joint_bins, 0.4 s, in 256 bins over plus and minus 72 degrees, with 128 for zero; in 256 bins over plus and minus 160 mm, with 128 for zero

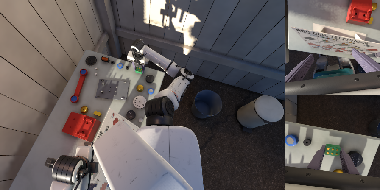R joints -43 42 58 98 -122 98 -106, 153 -636 37, 0 0 -100, -96 27 0, 47. L joints 111 8 -83 106 -67 94 -80, 302 -33 318, 0 0 -100, 0 -100 0, 128. Torso joints 390. Base. Camera 103 -60 1058, 2 -36 -93, -100 -3 -1

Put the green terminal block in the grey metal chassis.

128 137 120 147 136 133 201 73 128 128 128 128 128 128 128 255 128 128 128 128
